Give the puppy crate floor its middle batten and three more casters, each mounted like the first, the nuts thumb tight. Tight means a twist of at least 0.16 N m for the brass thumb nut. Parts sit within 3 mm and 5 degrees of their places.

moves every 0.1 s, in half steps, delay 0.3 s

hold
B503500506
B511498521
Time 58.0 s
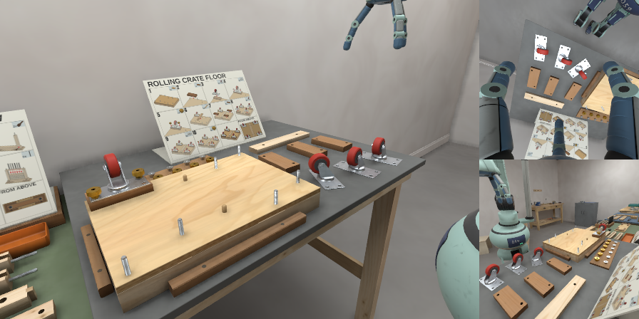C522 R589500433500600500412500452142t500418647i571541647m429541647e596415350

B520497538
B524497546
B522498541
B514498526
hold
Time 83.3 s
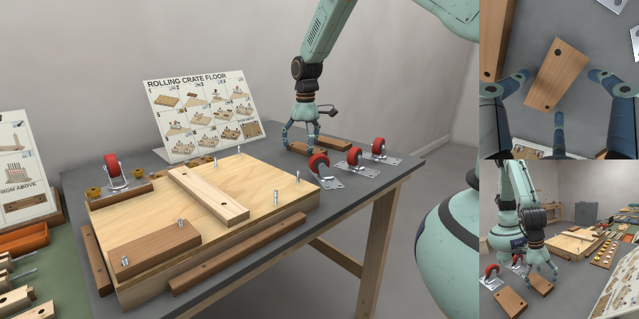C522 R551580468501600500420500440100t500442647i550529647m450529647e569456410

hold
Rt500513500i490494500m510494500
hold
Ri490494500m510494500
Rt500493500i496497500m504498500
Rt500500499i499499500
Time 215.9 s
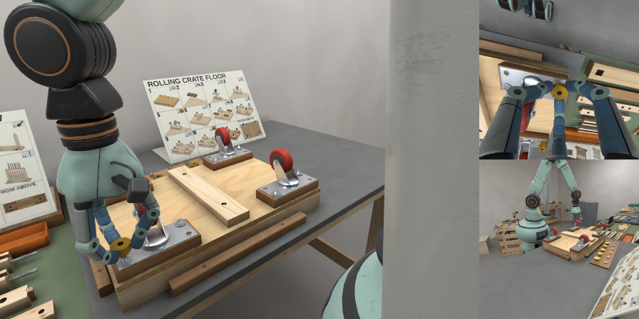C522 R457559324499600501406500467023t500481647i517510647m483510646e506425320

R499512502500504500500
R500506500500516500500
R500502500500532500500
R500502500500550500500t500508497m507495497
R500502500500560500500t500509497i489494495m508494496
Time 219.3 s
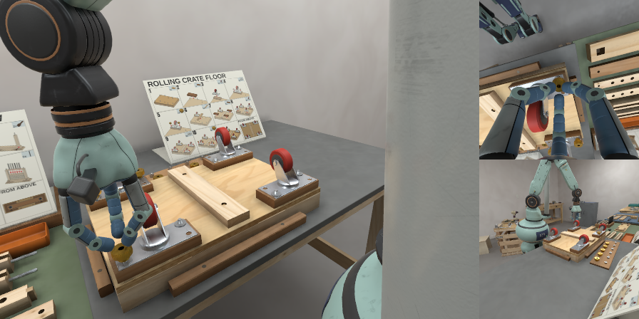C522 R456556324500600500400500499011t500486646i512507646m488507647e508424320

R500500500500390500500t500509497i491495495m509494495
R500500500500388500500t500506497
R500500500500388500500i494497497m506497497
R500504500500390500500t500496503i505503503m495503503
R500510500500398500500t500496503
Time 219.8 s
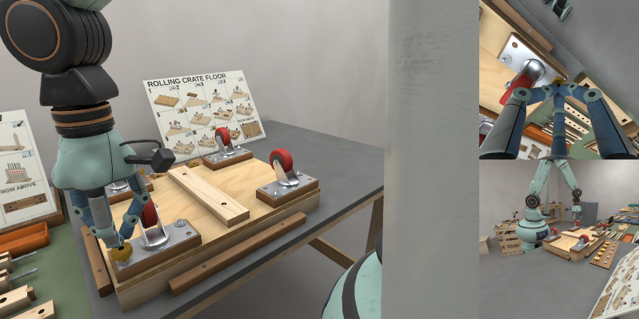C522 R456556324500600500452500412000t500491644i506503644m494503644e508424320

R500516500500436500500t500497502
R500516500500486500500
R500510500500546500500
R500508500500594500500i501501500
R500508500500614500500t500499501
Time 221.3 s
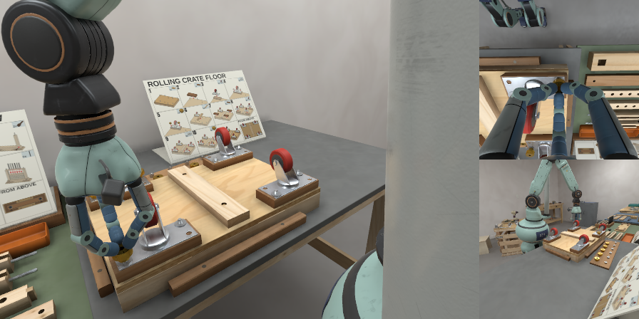C522 R456558325500600500401500512008t500488646i510506646m489506646e506425320

R499508497500618500500
R499510497500618500500i503503502
R500510500500618500500
R500510500500618500500
R499510497500618500500t500496501i504503501
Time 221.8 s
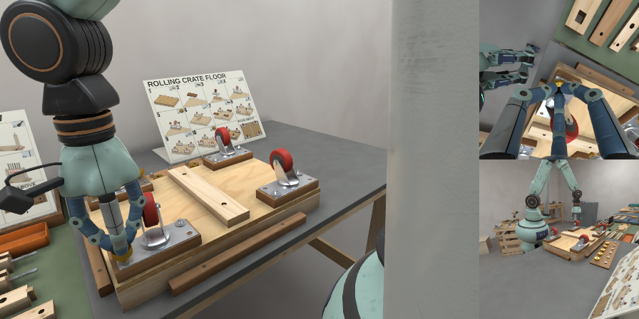C522 R456558324501600500465500594008t500488646i510506646m489507647e506425320

R499510497500618500500m498500501
R500510500500618500500
R500510500500618500500t500501500i503503502
R498508499500610500500t500503499i503503502m496499502
R498508499500568500500
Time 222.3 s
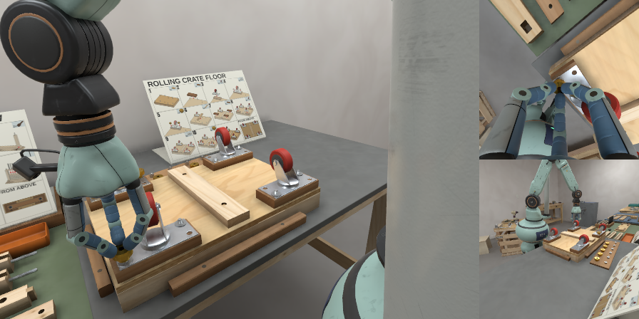C522 R456558324501600500568500573011t500485647i511506646m490508646e506425321

hold
R500508500500506500500i503503503
Rm495499502
Rm495498502
R500502500
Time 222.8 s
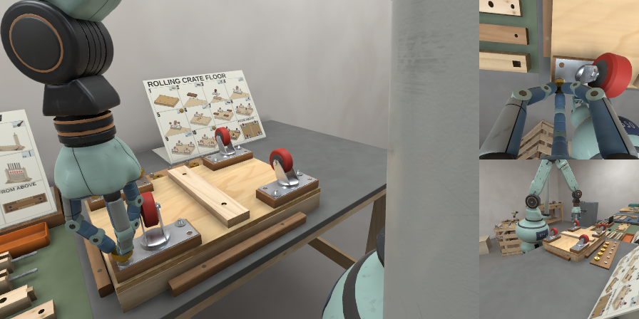C522 R456558324500600500598500519009t500487647i511506646m490507646e506425321

R499494502499494502500
R499492502499452502500
R500490500502406501500i501501500m501501500
R500494500502386501500i498498498m503501499
R500498500500384500500
R500500500500382500500
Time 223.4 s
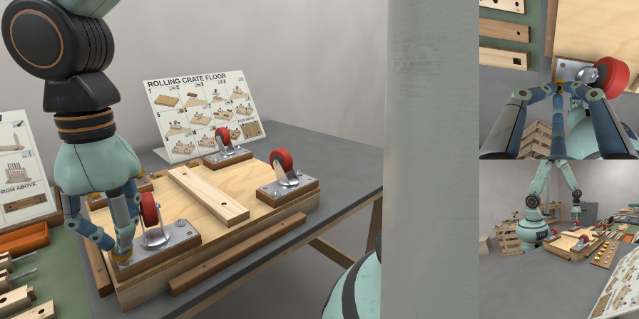C522 R456557325500600499590500543013t500487647i514509649m486505648e507424320

R500500500500382500500
R500500500500384500500
R500500500500384500500
R500500500500382500500
R500500500500384500500
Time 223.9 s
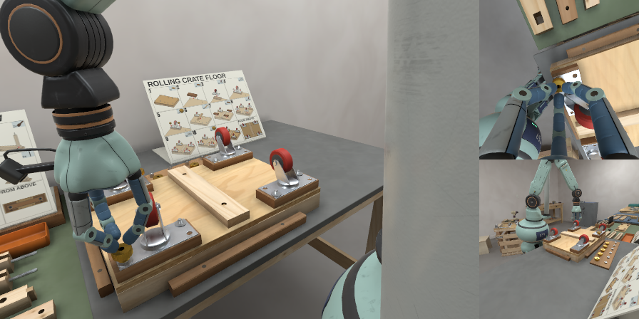C522 R456556325500600500501500600010t500487647i512507647m488506647e507424320

R500502500500382500500
R500502500500382500500
R500500500500382500500
R500500500500382500500
R500500500500384500500
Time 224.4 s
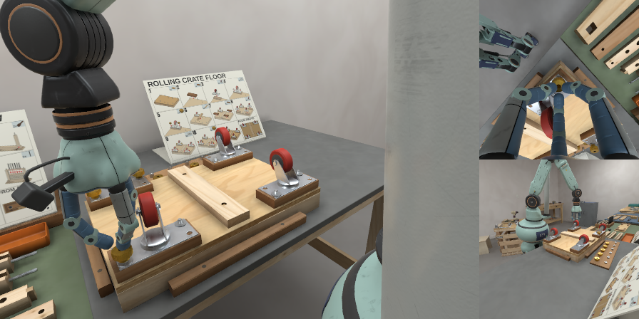C522 R456556325500600500416500554010t500487647i512507647m488506647e507424320

R500500500500382500500
R500500500502382501500
R500500500502384501500
R500500500500384500500
R500500500500384500500
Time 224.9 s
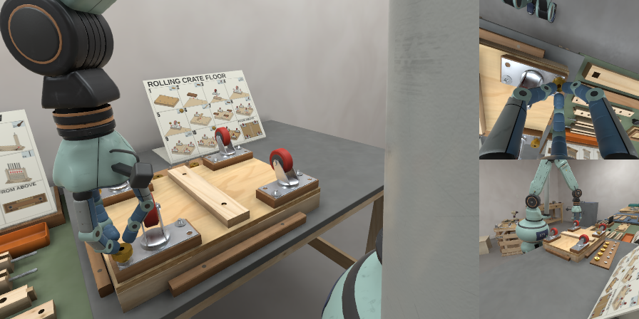C522 R456556325500600499422500438010t500487647i512507647m488506647e507424320

R500500500500384500500
R500500500500380500500
R500500500502382501500
R500500500502384501500
R500504500500382500500
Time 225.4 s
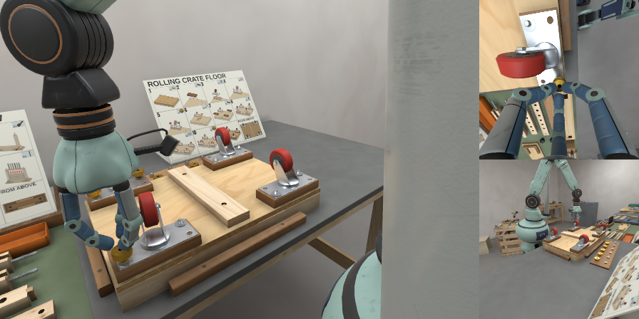C522 R456556325500600499521499402010t500487647i512507647m488506647e507424320

R500508500500392500500
R500514500500432500500
R500516500500484500500
R500510500500546500500
R500510500500596500500
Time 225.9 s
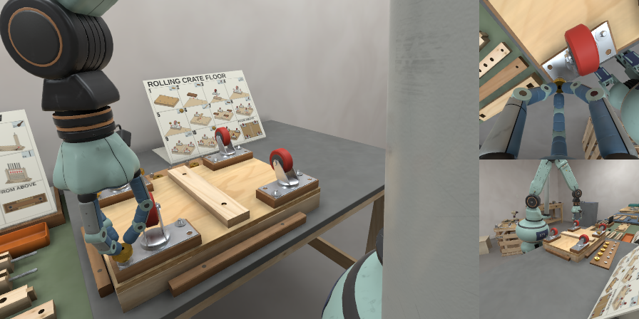C522 R456557325500600500593500464010t500487647i512507647m488506647e507424320

R500510500500616500500
R499510502500618500500i499501501
R497510501500618500500
R497510501500622500500
R497510501500622500500i498502501
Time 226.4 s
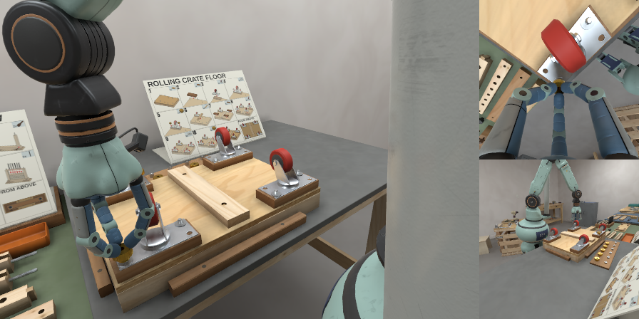C522 R456558324500600500557500418009t500487647i512505646m489506646e506425321

R499510502500620500500
R499510502500622500500m499501501
R497510501500620500500i498503501
R497510501500620500500
R499510502500620500500
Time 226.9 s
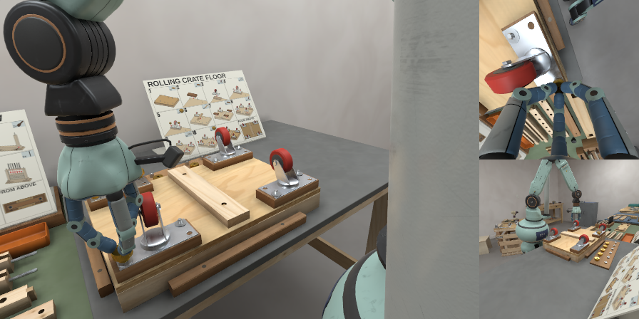C522 R456558324500600500461500408009t500487647i512505646m489506646e506425321

R499510502500622500500i498504501
R499510502499620497500
R499510502498620499500
R499510502500620500500i498505502m499501502
R500510500501620498500
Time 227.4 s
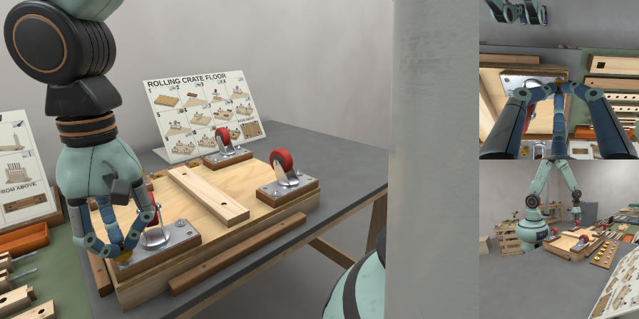C522 R456558324499600500400499507009t500487647i511505646m489506646e506425321

R500510500499620497500m499502502
R500512500498618499500i499506501
R502512501500620500500
R502512501500620500500
R500512500498620499500m499502501
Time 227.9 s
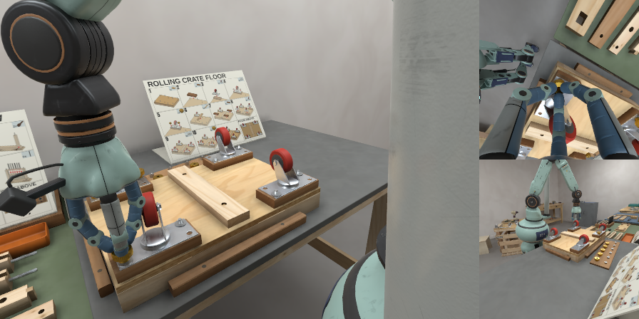C522 R456558324500600500462500593009t500487647i510505647m489506647e506425321

R500512500498622499500i500506501
R500512500500620500500
R500510500500620500500
R500510500500612500500i501505501
R500510500500570500500
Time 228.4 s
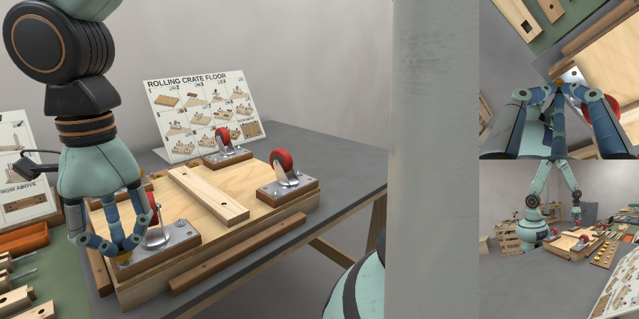C522 R456558325500600500567500574009t500487647i510506646m489507647e506425321

hold
R502510501500506500500m498500501
Ri501504501
hold
R500502500m498500502
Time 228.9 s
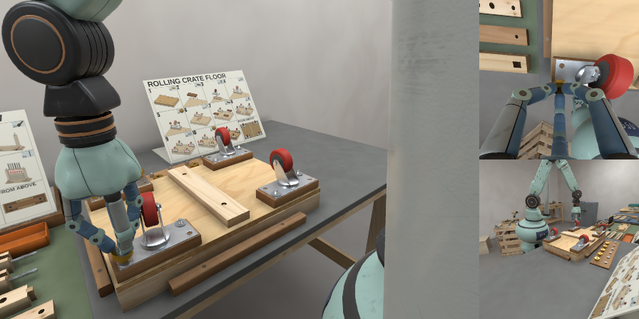C522 R456558324500600500598500519009t500487647i510507646m489507646e506425321

R500494500500494500500i502504502
R500490500500452500500i502502502
R500490500500406500500i501499501m500499500
R500494500500386500500i500496499m501499499
R500498500500384500500
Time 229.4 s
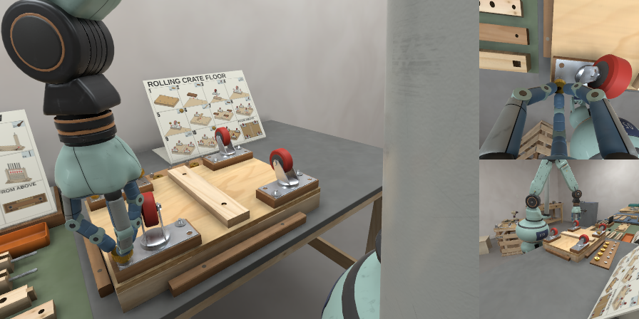C522 R456557325500600500594500534012t500487647i512511648m487507648e507424320

R500500500500382500500i499497499m501500499
R500500500500382500500
R500500500500382500500
R500500500500382500500
R500502500500382500500
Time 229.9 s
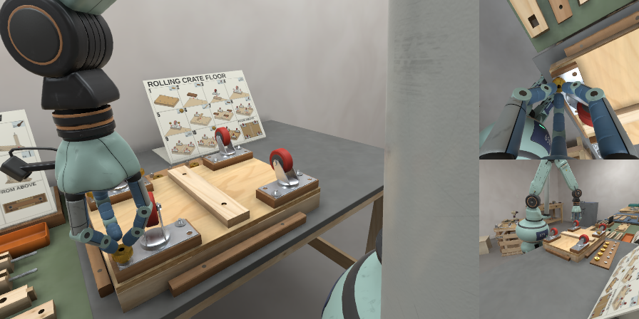C522 R456556325500600500512500599010t500487647i511507647m489506647e507424320

R500502500500384500500
R500500500500382500500
R500500500500382500500
R500500500500382500500
R500500500500382500500
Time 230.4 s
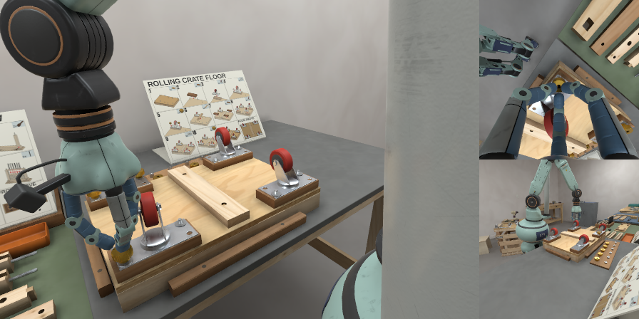C522 R456557324500600500416500554009t500487647i511506647m489506647e507424320

R500500500500382500500
R500500500500384500500
R500500500502384501500
R500500500502382501500
R500500500500382500500
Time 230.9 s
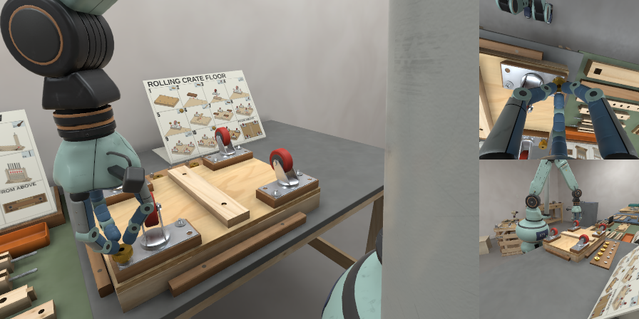C522 R456557324500600499409500458009t500487647i511506647m489506647e507424320

R500500500500384500500
R500500500500382500500
R500500500502382501500
R500500500502382501500
R500502500500384500500
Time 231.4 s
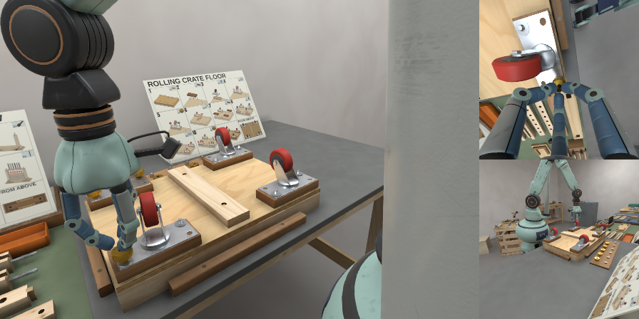C522 R456556324500600499510499400009t500487647i511506647m489506647e507424320

R500504500500382500500
R500508500500390500500
R500512500500432500500
R500516500500484500500
R500510500500546500500
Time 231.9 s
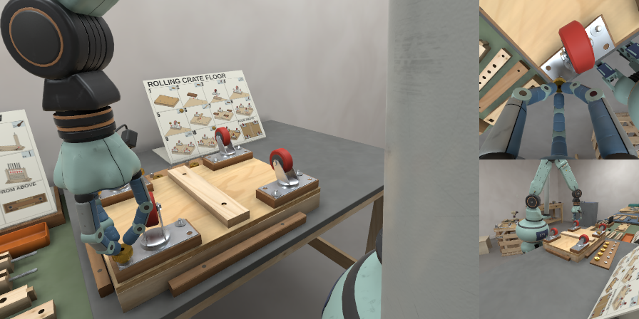C522 R456557325500600500589500455009t500487647i511506647m489506647e507424320

R498510499500594500500
R498510499500616500500
R498510499500620500500i500502501
R498510499500620500500
R498510499500620500500
